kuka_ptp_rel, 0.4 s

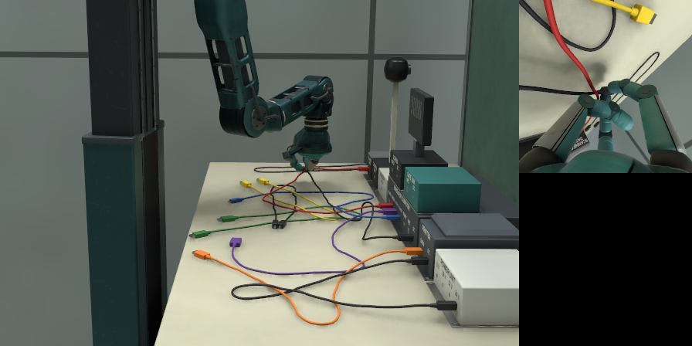R joints -57 9 96 0 -105 -55, 240 380 39, -23 60 -77, -28 72 64, 20, tips 0 28 104, 11 7 149, -11 7 150. Torso joints 773. Base. Camera 393 -1528 480, -14 96 -23, 99 14 1

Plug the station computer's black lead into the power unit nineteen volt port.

PTP_REL {A1 -0.81, A2 1.06, A3 2.21, A4 -0.01, A5 -3.29, A6 0.79}
GRIP(5.0)
